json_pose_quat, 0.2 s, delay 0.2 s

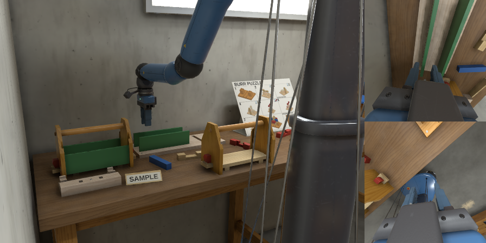R 292 -222 157, 14 1 -99, -13 -99 -3, 46. L 509 469 123, 0 0 -100, -93 -38 0, 32. Base. Camera -817 426 457, 97 -9 -24, -9 -100 0
{"right": {"position": [0.292, -0.222, 0.157], "rotation": [0.011, -0.995, 0.067, -0.070], "gripper": 0.046}, "left": {"position": [0.509, 0.469, 0.123], "rotation": [0.001, 0.830, -0.558, -0.001], "gripper": 0.032}, "base": [0.000, 0.000, 0.000]}

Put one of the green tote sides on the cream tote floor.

{"left": {"position": [0.510, 0.471, 0.119], "rotation": [-0.002, 0.829, -0.559, 0.002]}}
